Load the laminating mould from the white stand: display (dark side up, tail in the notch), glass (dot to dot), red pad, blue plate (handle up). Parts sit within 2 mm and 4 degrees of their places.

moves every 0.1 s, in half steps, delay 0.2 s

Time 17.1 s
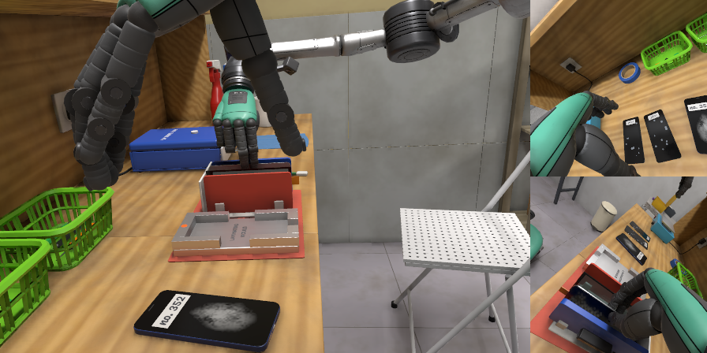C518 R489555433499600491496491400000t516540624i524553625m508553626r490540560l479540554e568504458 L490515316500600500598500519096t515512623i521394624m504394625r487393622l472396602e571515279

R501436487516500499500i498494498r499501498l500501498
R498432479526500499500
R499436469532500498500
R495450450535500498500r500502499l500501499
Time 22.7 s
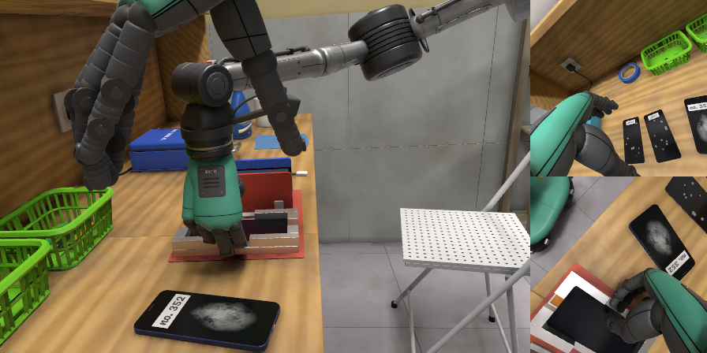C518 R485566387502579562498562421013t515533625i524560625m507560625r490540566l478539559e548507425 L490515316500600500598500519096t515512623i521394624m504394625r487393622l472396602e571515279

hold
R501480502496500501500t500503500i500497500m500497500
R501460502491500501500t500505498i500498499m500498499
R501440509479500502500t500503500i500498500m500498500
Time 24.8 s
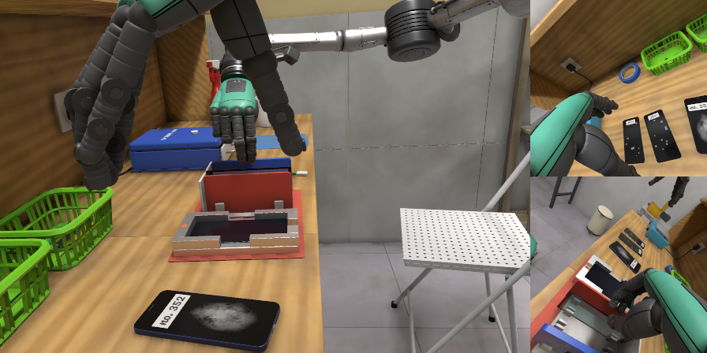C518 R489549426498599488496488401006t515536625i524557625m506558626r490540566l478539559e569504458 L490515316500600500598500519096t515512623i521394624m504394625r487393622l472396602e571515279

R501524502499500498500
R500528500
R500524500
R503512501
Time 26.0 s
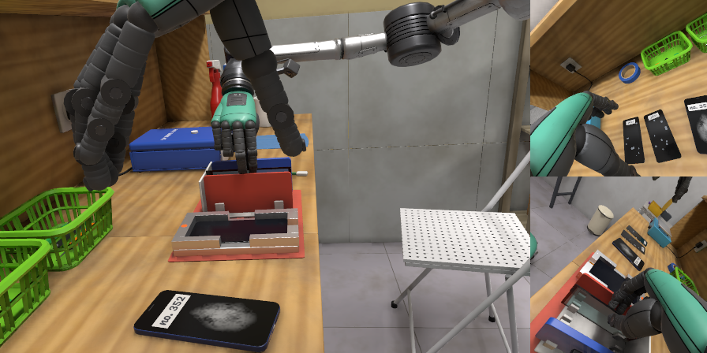C518 R489555427499599487496487401001t515539625i524555625m507555626r490540566l478539559e569506457 L490515316500600500598500519096t515512623i521394624m504394625r487393622l472396602e571515279

Rt501512495i499497498m499496497r500500498l501500498
Rt501517493i498495497m499494496r500500497
Rt501515494r500500497l501500497
Ri498493498r500500497
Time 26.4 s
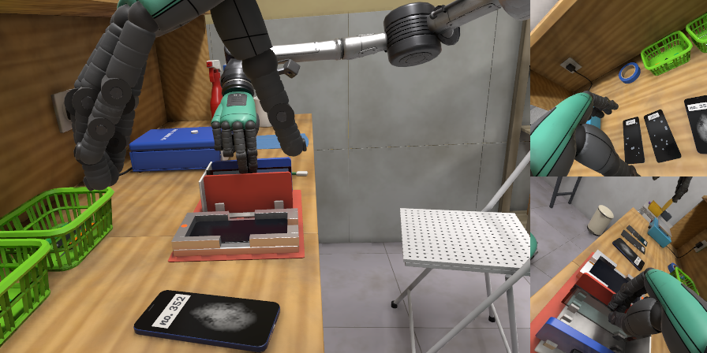C518 R489555427499599487496487401000t515541625i524554625m507554625r490540565l479539559e569506457 L490515316500600500598500519096t515512623i521394624m504394625r487393622l472396602e571515279

Rr500500497l500500498
Ri499493497r500500497l500500498
hold
R502490499504500499500r500501497l500501498
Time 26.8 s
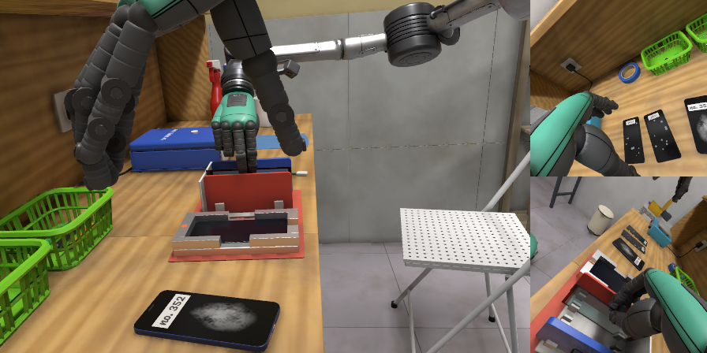C518 R489555427499599487496487401000t515542624i523554626m506554625r490540562l479539556e569506457 L490515316500600500598500519096t515512623i521394624m504394625r487393622l472396602e571515279

R501478497512500499500
R500454493514500500500m499493496l500501498
R501436490516500499500r499501498l500501498e495470511
R500430483523500499500
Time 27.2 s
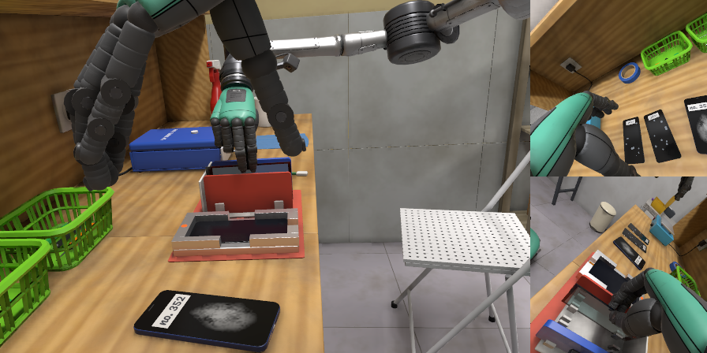C518 R489553426499600491496491400000t515542624i524554625m506554625r490540558l479540553e569505458 L490515316500600500598500519096t515512623i521394624m504394625r487393622l472396602e571515279

R499438474532500498500
R496448459537500497500m500493497r500502499l500501499
R494460444537500497500
R492480431537500497500
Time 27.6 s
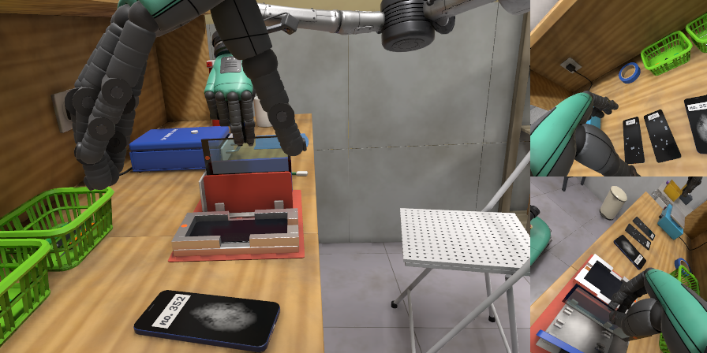C518 R489540424500600508496508400000t515542624i524554625m506553625r490541557l478541552e567499458 L490515316500600500598500519096t515512623i521394624m504394625r487393622l472396602e571515279

R490498420538500499500
R489514416536498500500
R489524419536498500500
R491540426537500497500
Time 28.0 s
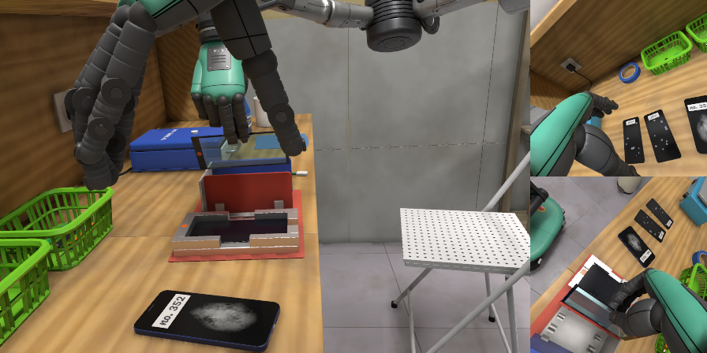C518 R487536409502592538497538408000t515542624i524554625m507553625r490543556l478542551e557498450 L490515316500600500598500519096t515512623i521394624m504394625r487393622l472396602e571515279

R494552437537500497500
R495562453533500499500
R498562468532500500500
R499552481524500500500
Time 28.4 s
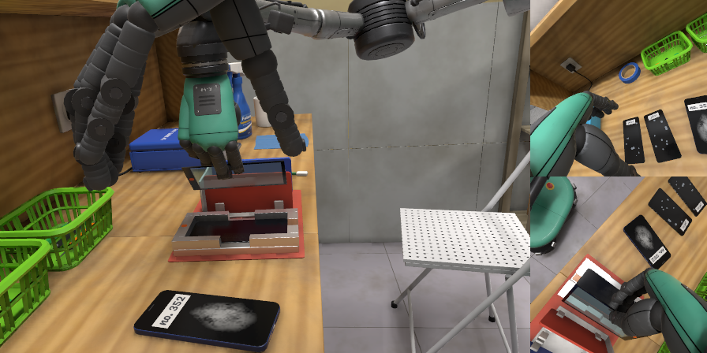C518 R485544395504579561498561421000t515542624i524554625m507553625r490543556l478542551e548500434 L490515315500600500598500519096t515512623i521394624m504394625r487393622l472396602e571515279

R501538490514500500500
R502520496
R502506499
R502500499500498500500
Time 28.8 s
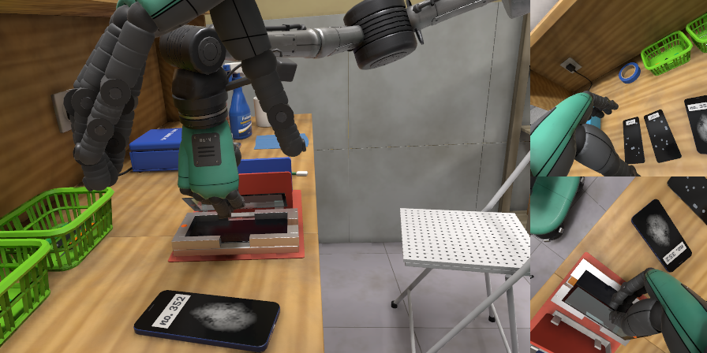C518 R485554392504568573498573432000t515542624i524554625m507553625r490543556l478542551e545502424 L490515315500600500598500519096t515512623i521394624m504394625r487393622l472396602e571515279

hold
R500500500501500502500
R500502500502500506500t502513495
R503506501502498511500
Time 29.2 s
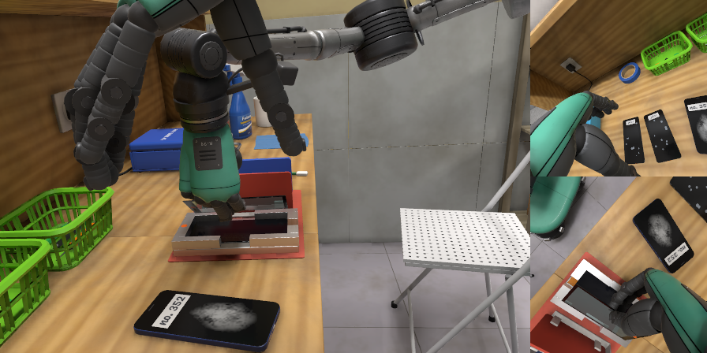C518 R485555392503568573498573432000t515542624i524554625m507553625r490543556l478542551e545503424 L490515316500600500598500519096t515512623i521394624m504394625r487393622l472396602e571515279

R503508501501498509500
R503508501
R503504501
R503502501
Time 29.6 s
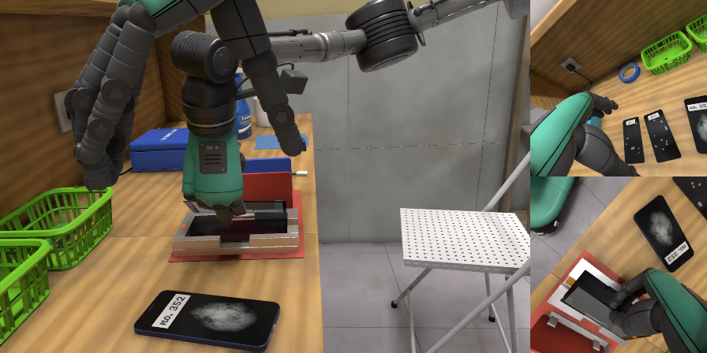C518 R485556392499567574494574433000t515542624i524554625m507553625r490543556l478542551e546504426 L490515316500600500598500519096t515512623i521394624m504394625r487393622l472396602e571515279

R500504500499500496500
R497508499499500491500
R497510502500500493500
R498510504
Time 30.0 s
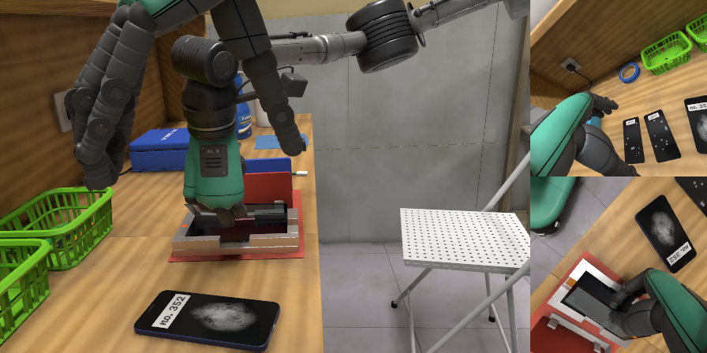C518 R485557392500568574495574432000t515542624i524554625m507553625r490543556l478542551e546504426 L490515316500600500598500519096t515512623i521394624m504394625r487393622l472396602e571515279

R501506504
R499502503
hold
R500500500
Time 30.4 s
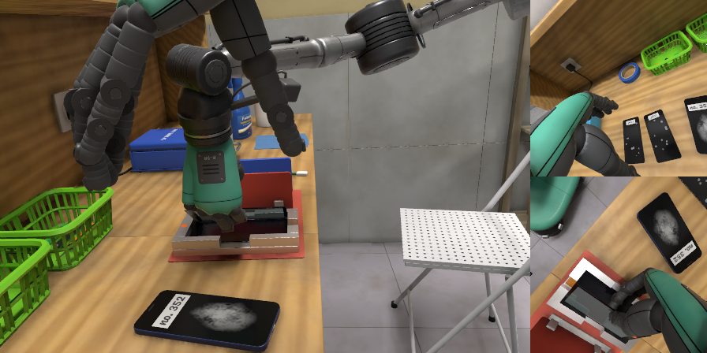C518 R485559393502568574498574433000t515542624i524554625m507553625r490543556l478542551e546505424 L490515316500600500598500519096t515512623i521394624m504394625r487393622l472396602e571515279

hold
hold
R501500497499502498500t501507498i499497499m499496498
R499502496501502497500t501500500i500500501m500499500
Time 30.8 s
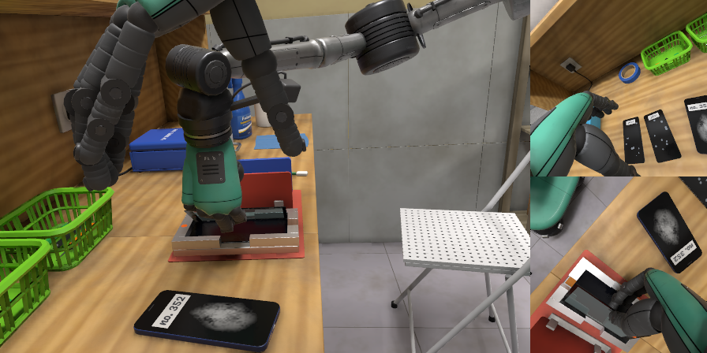C518 R484559393502568574498574432000t515542624i524554625m507553625r490543556l478542551e546505424 L490515316500600500598500519096t515512623i521394624m504394625r487393622l472396602e571515279

Rt500499500i500501500m500501500
R501500497500500500500t500499500i500502500m500502500
R501498497498500501500t500499499i500502499m500503499e498494504
R501500494496500501500t500498500i500503500m500503500
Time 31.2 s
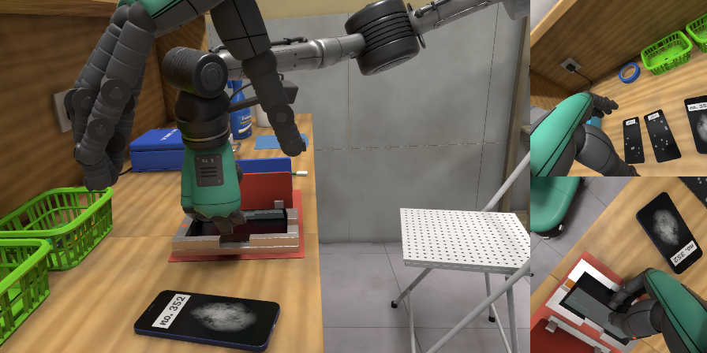C518 R484560392504567574498574433000t515540625i524555625m506554626r490543556l478542551e546505423 L490515315500600500598500519096t515512623i521394624m504394625r487393622l472396602e571515279

R500504493496500501500t500494500i500505500m500504500r500499504l501498502
R502510492494500499500l500499502
R500514493494500499500i500503500r500498507l500499504
R500516493493500500500i500500501l500499503
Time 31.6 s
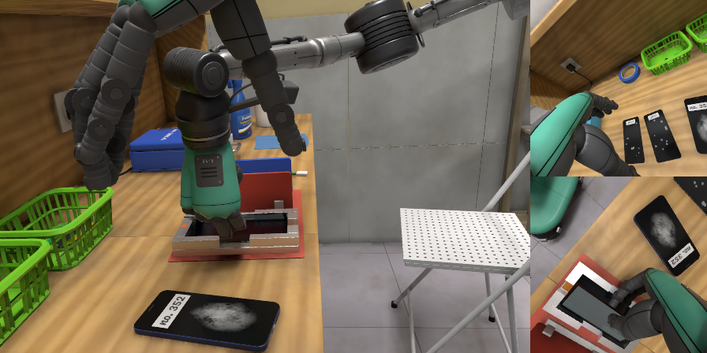C518 R484560391503569572498572431008t515536624i524559625m506559625r490542558l478541552e546504423 L490515316500600500598500519096t515512623i521394624m504394625r487393622l472396602e571515279

R500516493494500502500i500499500r500501503l501497504
R499514496494500502500r500500502l501498503
R499512496493500500500r500500502l501499503
R501508497493500500500
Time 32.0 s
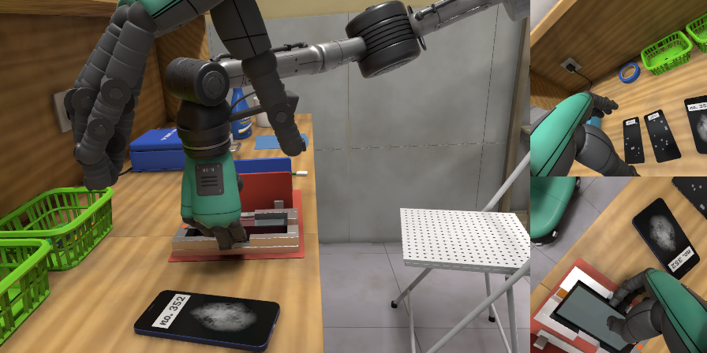C518 R484564389503572569498569428011t515534624i524560626m506560625r490541563l478539556e546506423 L490515316500600500598500519096t515512623i521394624m504394625r487393622l472396602e571515279

R502506499493500500500r500499501
R502504499491500501500r500499501l500501501
R501502497491500501500
R499500496491500501500
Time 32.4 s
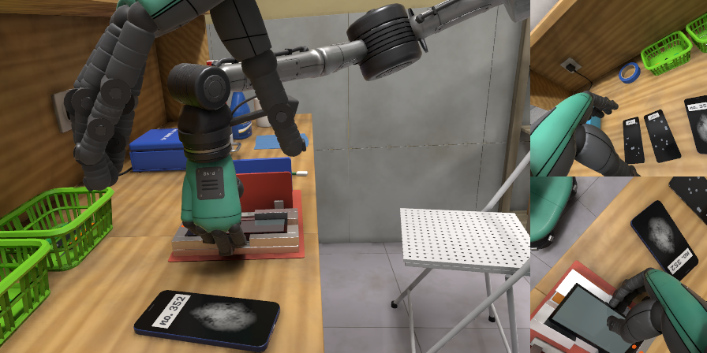C518 R484566388503576565498565424011t515534624i524560625m506560625r490541565l479538559e547507424 L490515316500600500598500519096t515512623i521394624m504394625r487393622l472396602e571515279

R499498496
hold
hold
hold
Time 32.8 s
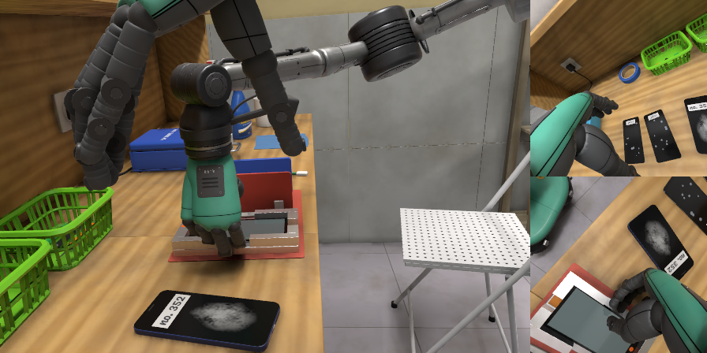C518 R484566387503579561497561421011t515534624i524560625m506560625r490540566l479539559e548507425 L490515316500600500598500519096t515512623i521394624m504394625r487393622l472396602e571515279

R500484500496500501500
R501466502491500501500
R502448506484500501500
R503436512474500501500
R503434529469500501500
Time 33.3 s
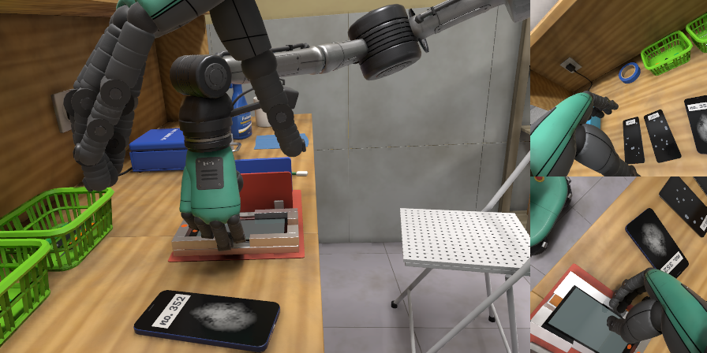C518 R484563387502581559497559419011t515534624i524560625m506560625r490540566l479539559e548507427 L490515315500600500598500519096t515512623i521394624m504394625r487393622l472396602e571515279

R505438547467500501500
R508456562467500501500
R509476574465500502500
R509494581465500502500e548494564
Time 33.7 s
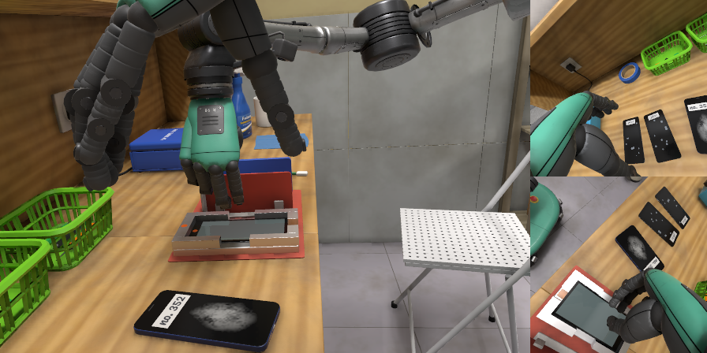C518 R485552391501590543497543410011t515534624i524560625m506560625r490540566l479539559e552504438 L490515315500600500598500519096t515512623i521394624m504394625r487393622l472396602e571515279

R510502583467500501500
R511506577469500501500
R510508568471500500500
R505506554477502501500
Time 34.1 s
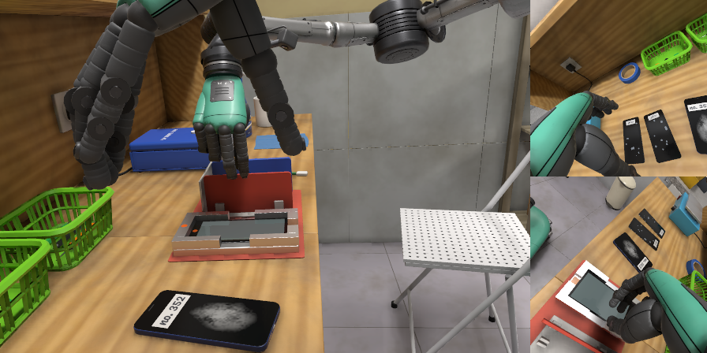C518 R486547405500598519497519402011t515534624i524560625m506560625r490540566l479539559e562503452 L490515316500600500598500519096t515512623i521394624m504394625r487393622l472396602e571515279

R505504540484500501500
R503502519493500500500
R502500506497500499500
hold
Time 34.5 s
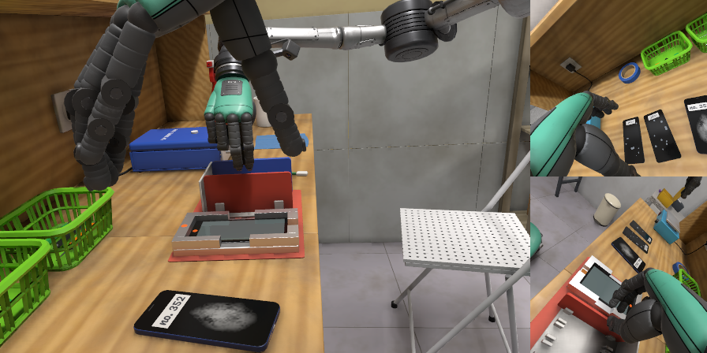C518 R488549419499600498496498400011t515534624i524560625m506560625r490540566l479539559e568504457 L490515316500600500598500519096t515512623i521394624m504394625r487393622l472396602e571515279

hold
R502512499499500498500
R502522499
R502526499
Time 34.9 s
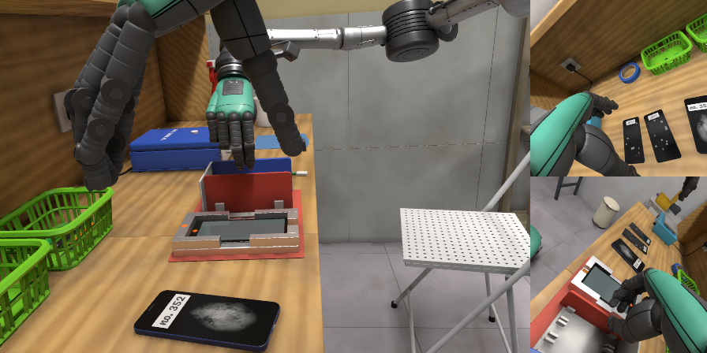C518 R488549419499600497496497400011t515534624i524560625m506560625r490540566l479539559e568504457 L490515316500600500598500519096t515512623i521394624m504394625r487393622l472396602e571515279

R500522500
hold
hold
hold
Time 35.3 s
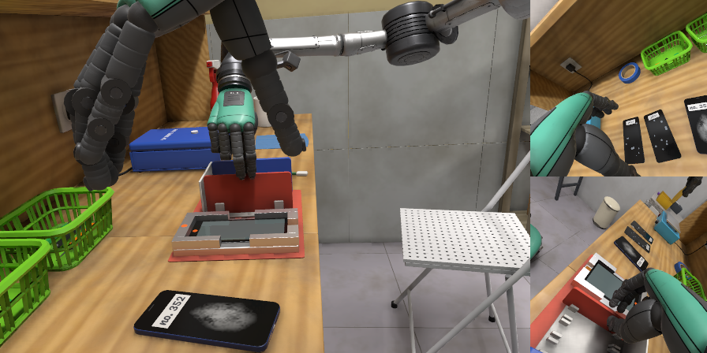C518 R488553419500600496496496400011t515534624i524560625m506560625r490540566l479539559e568506456 L490515316500600500598500519096t515512623i521394624m504394625r487393622l472396602e571515279

R500500500t500505500i500496500m500495500
R500502500
Rt500505500i500495500m500495500
R502502499t500505500i500495500m500495500
Rt499500500i500495500m500499500
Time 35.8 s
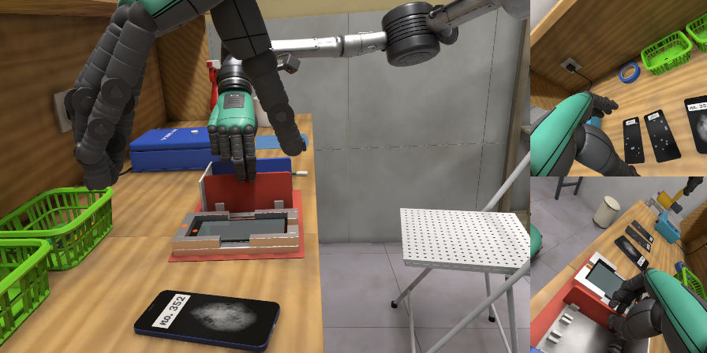C518 R488555419499600497496497400005t515537624i524557625m506556626r490540566l479539559e568506456 L490515316500600500598500519096t515512623i521394624m504394625r487393622l472396602e571515279

R500502500t500504499i500499500m500498499
Rt501510496i499498498m500496497r500500498l500500499
Rt502516494i498496497m499494497r500500497l501500497
Ri498494497m499494497
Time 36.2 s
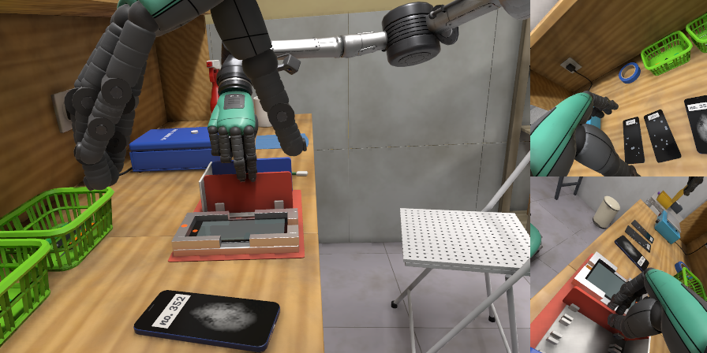C518 R488555419499600496496496400002t515537625i524554626m506554626r490540566l479539559e568506456 L490515316500600500598500519096t515512623i521394624m504394625r487393622l472396602e571515279

Rm499493497r500500497l501501497
Rt501513495r500500497
Ri499493498l500500498
R500496500r500500497l500500498
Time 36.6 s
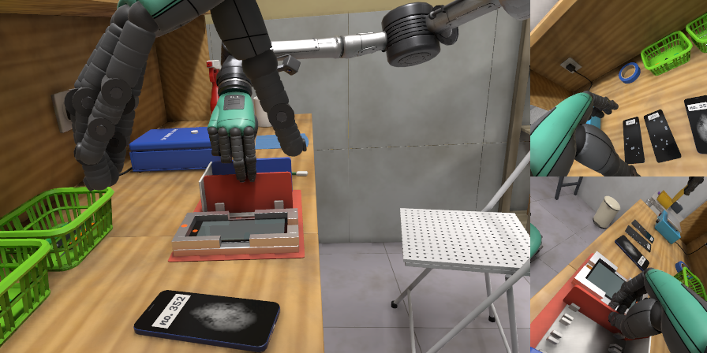C518 R488555419499600497497497400000t515540624i523555625m506554625r490540562l479540556e568506456 L490515316500600500598500519096t515512623i521394624m504394625r487393622l472396602e571515279

R500482500
R501466497r500501497l500501498
R502456492507500500500
R502458484516500499500
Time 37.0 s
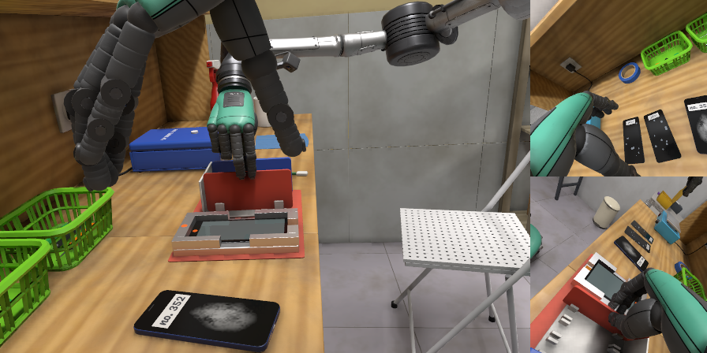C518 R488553419499600497496497400000t515540624i524554625m506554625r490540559l479540553e568506456 L490515316500600500598500519096t515512623i521394624m504394625r487393622l472396602e571515279

R500468476525500498500r499501499l500501498
R499480467532500498500
R499492460535500498500
R499498455535500498500r500501499
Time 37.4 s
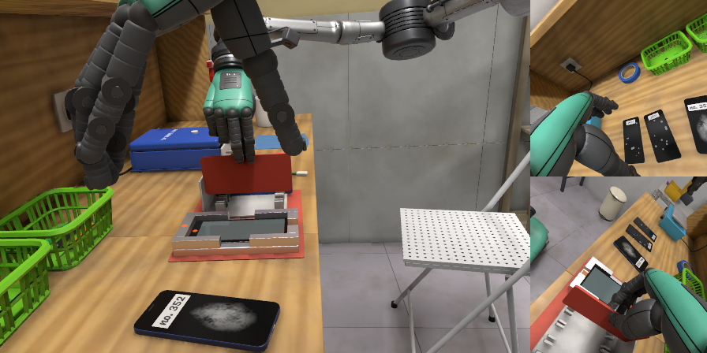C518 R488545416500599510496510401000t515540624i524554625m506554625r490541557l478541551e566503456 L490515316500600500598500519096t515512623i521394624m504394625r487393622l472396602e571515279

R498504453535500498500
R497508456535500498500
R497512456535500498500
R495516457535500498500
